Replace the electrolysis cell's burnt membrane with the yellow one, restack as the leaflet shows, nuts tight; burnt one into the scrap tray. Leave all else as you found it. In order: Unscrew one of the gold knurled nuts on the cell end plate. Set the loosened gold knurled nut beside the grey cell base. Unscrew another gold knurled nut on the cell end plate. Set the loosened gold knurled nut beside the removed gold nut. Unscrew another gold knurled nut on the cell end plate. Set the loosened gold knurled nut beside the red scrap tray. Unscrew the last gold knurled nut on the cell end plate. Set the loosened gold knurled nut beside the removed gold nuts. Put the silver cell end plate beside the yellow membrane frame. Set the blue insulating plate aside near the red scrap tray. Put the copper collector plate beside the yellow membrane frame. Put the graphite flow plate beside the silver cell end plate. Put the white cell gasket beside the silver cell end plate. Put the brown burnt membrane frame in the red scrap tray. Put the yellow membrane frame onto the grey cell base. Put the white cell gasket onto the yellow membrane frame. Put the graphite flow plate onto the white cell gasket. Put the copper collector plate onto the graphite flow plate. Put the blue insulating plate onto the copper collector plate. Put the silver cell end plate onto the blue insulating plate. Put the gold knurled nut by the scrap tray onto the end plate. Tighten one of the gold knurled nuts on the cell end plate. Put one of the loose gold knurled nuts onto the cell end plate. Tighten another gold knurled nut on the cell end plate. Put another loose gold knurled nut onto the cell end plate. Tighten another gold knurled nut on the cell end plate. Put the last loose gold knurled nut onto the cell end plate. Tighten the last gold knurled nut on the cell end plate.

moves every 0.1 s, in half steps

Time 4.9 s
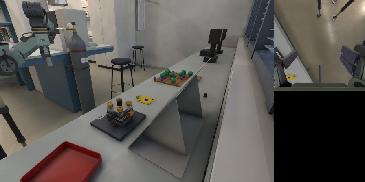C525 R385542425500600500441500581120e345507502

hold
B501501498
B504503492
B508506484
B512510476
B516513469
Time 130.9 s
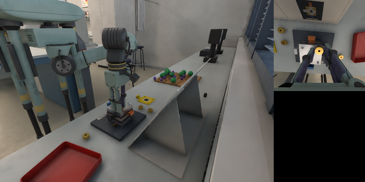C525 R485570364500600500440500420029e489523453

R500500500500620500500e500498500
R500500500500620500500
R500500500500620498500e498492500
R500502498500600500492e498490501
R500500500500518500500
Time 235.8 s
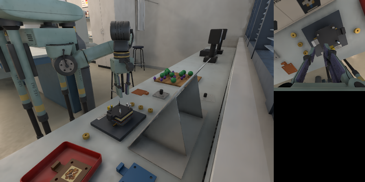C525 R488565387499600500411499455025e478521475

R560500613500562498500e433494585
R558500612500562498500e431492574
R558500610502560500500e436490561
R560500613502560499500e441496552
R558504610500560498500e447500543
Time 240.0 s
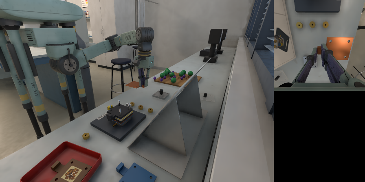C525 R511568418501600501418500557011e461522495

R467472379
R466490375
R465496377
R465498377
R465500377
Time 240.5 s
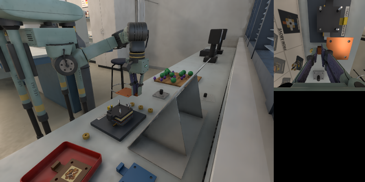C525 R502566384500600501418500557011e477515474

R467500385
R472498399
R480500429
R490502463
R497504487
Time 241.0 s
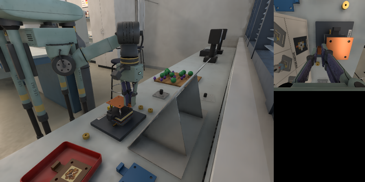C525 R496566365500600500418500557011e485512454

R501506496
R500506500
hold
hold
hold
R500502500
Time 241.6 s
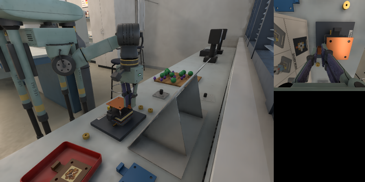C525 R496567364500600500418500557011e486513454

R500504500
R500506500
R500508500
R500508502
R500508502
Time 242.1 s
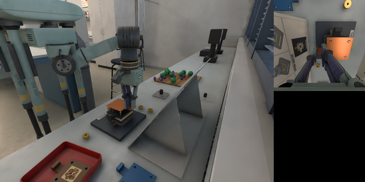C525 R496570365500600500418500557011e486514454

R500508500
R500508500
R500506500
hold
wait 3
R498500500
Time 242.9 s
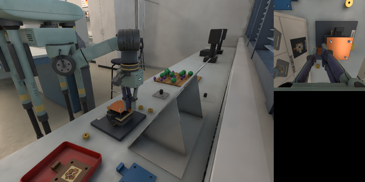C525 R496571365500600500418500557011e486515454

R498504500
R500506500
R500508500
R500510500
R500510500
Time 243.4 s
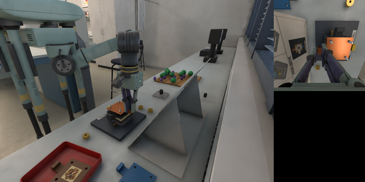C525 R496574364500600500418500557011e487516454

R500508500
R500508500
R500508500
R500508500
hold
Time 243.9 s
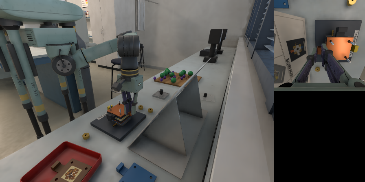C525 R496576364500600500418500557011e487517454

hold
R500502500500500500514
hold
hold
hold
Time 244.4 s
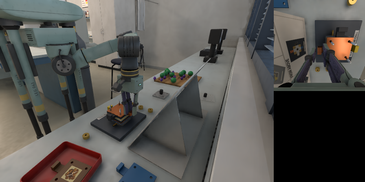C525 R496576364500600500418500557023e487517454

hold
hold
R500496500
R500486500
R500472500
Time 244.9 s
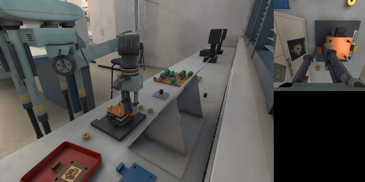C525 R496574364500600500418500557026e487516454

R500460498
R498454491
R495470468
R491488440
R486500410
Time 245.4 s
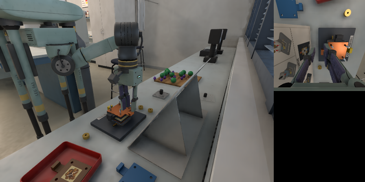C525 R495567355500600500418500557026e488512447

R485502388
R483502379
R482506377
R484528385
R486554400
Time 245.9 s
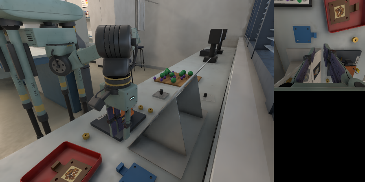C525 R490571323499600501418499557026e490513416

R491574432
R496580464
R499560487
R500538498
R500516502
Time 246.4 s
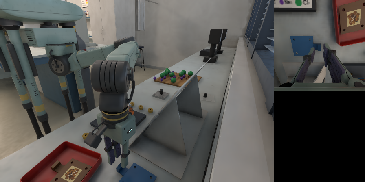C525 R489586316500600501418500557026e490522406

R500508502
hold
hold
hold
R500510500
R500520500
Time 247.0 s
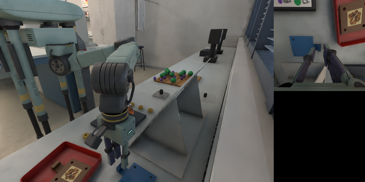C525 R489588316500600500418500557026e490523406

R500526500
R500524500
R500514500
hold
hold
R500500500500500500474
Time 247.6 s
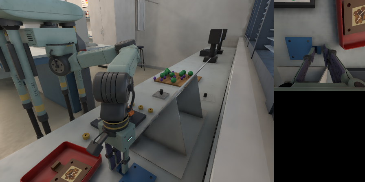C525 R489592316500600500418500557026e491525406

hold
hold
hold
hold
hold
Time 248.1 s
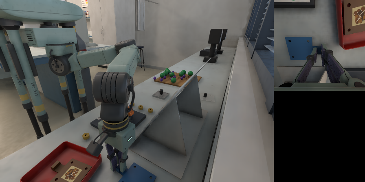C525 R489592316500600500418500557011e491525406

hold
hold
hold
hold
R495486505
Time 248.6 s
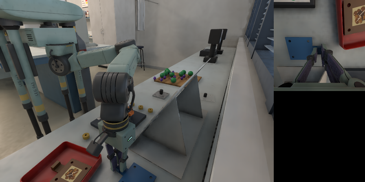C525 R489592316500600500418500557011e491525406

R486468515
R464434541
R442406571
R434398596
R436412608e497470594
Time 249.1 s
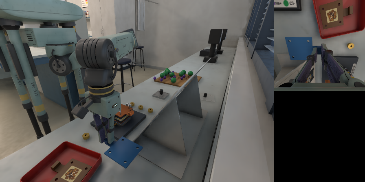C525 R478573330501600499418501557011e490513420

R446444615e501500601
R462478618e496508604
R475492626
R487498626
R502500624
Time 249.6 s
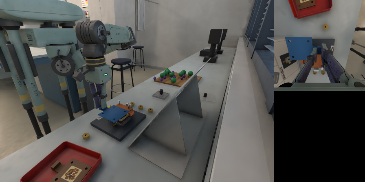C525 R468565363501600499418501557011e487514451

R511502618e456510627
R511502583e461504587
R507504547e478508548
R504506519e492504519
R503508507
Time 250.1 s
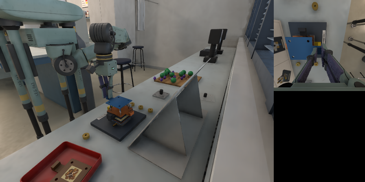C525 R470566382500600500418500557011e479516471

hold
hold
hold
R500504500
R502508500
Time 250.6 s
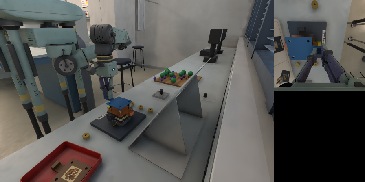C525 R471568382500600500418500557011e479517472

R502510500
R500510500
R500510500
R500508498
R500508500
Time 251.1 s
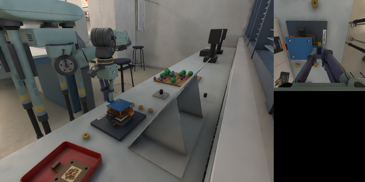C525 R471570382500600500418500557011e479518472

R500510500
R500508500
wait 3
R500500500
R500502500
R500504502
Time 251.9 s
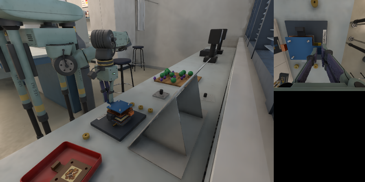C525 R471572382500600500418500557011e480519472

R500506502
R500508500
R500508500
R500508500
R500508500
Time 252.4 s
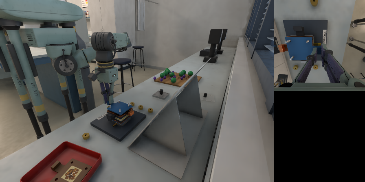C525 R471574382500600500418500557011e480520472

R500508500
R500508500
R500506500
hold
hold
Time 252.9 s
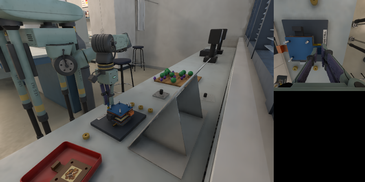C525 R471575382500600500418500557011e480520472

R500502500500500500515
hold
hold
hold
hold
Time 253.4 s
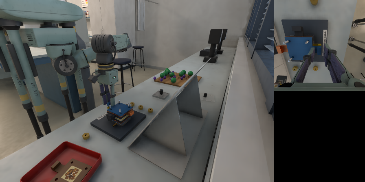C525 R471576382500600500418500557026e480520472

hold
R500492500
R500478500
R505466503500496500500
R514460511500486500500
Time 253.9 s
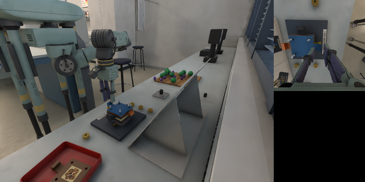C525 R472570383500600500416500555026e479519472

R536466529500464500500
R565486554500436500500
R588498572500416500503
R600500581500404500500
R602500583500400500504
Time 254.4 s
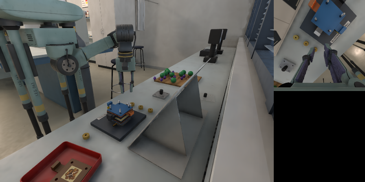C525 R492567400500600500401500488030e468515485

R600500581500402500500
R604500584502400499500
R604500584502400499500
R604500584500400498500
R602500583500400498500
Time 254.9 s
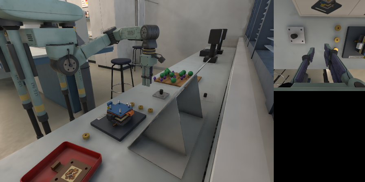C525 R520567423499600499451499413030e460511491

R600504581502402499503e510504494
R595510576502408499500e519512490
R578530561502426499500
R549560538500454498500
R525568516500476498500
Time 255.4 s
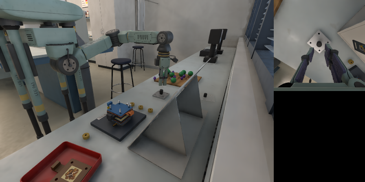C525 R539576440499600499516500401033e464515489

R508552502
R500530498
R498514500
hold
R500502498
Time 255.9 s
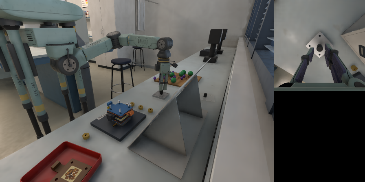C525 R540582440500600500517500402033e465518490

hold
hold
hold
R500512500
R500524500
R500528500
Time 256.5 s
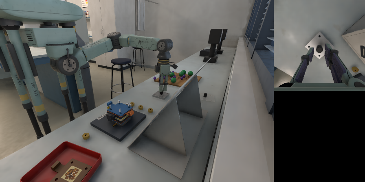C525 R540584439500600500517500401033e465519490

R500524500
R500516500
hold
hold
R500500500500500500467
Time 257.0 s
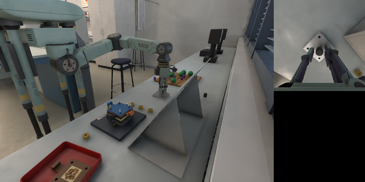C525 R540588439500600500517500401033e466521491

hold
hold
hold
hold
hold
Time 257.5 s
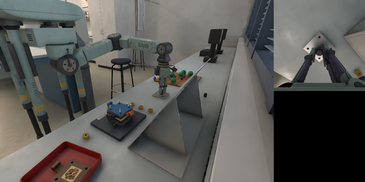C525 R540588439500600500517500401020e466521491

hold
hold
hold
hold
R495486495
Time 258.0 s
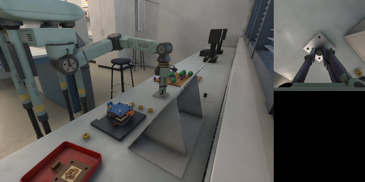C525 R540588439500600500517500401020e466521490

R487468485
R466432459
R442404433e488452491
R426398415e496468489
R416408402e502470482
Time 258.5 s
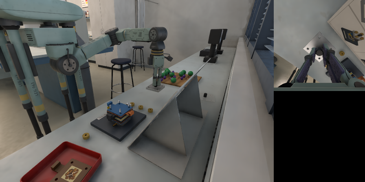C525 R526567423501600500517500401020e463512489

R415442400e512480476
R411472399e524502475
R411492397e530502470
R415498400e528486459
R413498397e541500450
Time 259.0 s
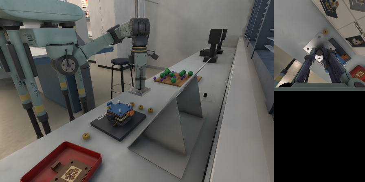C525 R503561396500600501517500402020e469509481

R412500401500498500500e548510444
R418500405e542496436
R426500415e538498433
R445500438e537518447
R471502466e523520471
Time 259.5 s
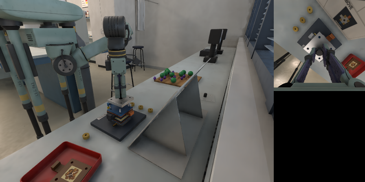C525 R484562374501600501518501402020e480510465

R489504485
R497506495
R500506500
hold
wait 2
R500500500
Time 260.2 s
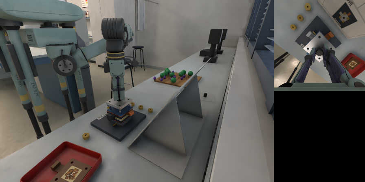C525 R483563373500600500518500402020e481512463

R500506500
R500510500
R500510500
R500508500
R500508500
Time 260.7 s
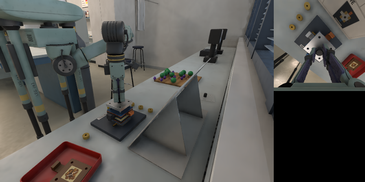C525 R483565373500600500518500402020e482513463

R500510500
R500510500
R500510500
R500510500
R500510500
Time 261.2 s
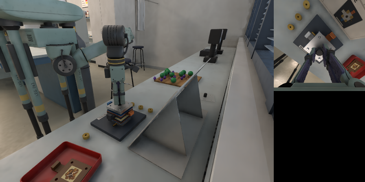C525 R483569373500600500518500402020e482514463

R500510500
R500506500
hold
hold
R500502502500500500514
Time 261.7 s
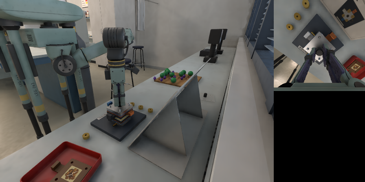C525 R483570373500600500518500402020e482514464

hold
hold
hold
hold
hold
R500492500
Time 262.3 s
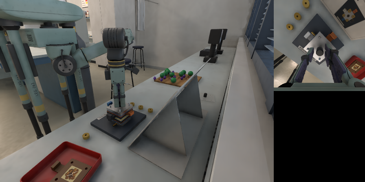C525 R483570374500600500518500402034e482515464

R500478500
R497468497
R493462494
R478470480500496500500
R450484459500490500500e510480457
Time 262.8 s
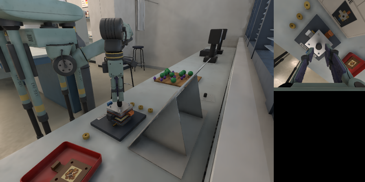C525 R481562372500600500519500402034e482510462

R428502440500484500500e522492433
R414514428500482500500e534512409
R407536425500482502503e532518397
R412562428500482502500e521510400
R433580445500486500500e515512419
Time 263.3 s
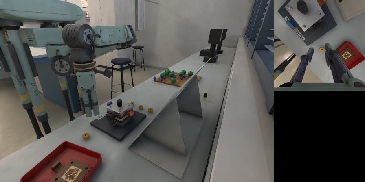C525 R458570353500600501535501406037e489511437

R458586468498492500500
R481572485498496501500
R495548497
R500526500
R500514500
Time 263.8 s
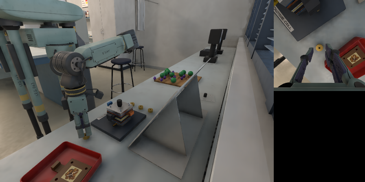C525 R452586348500600500539500408037e491516429

hold
hold
hold
R502510500
R502520500
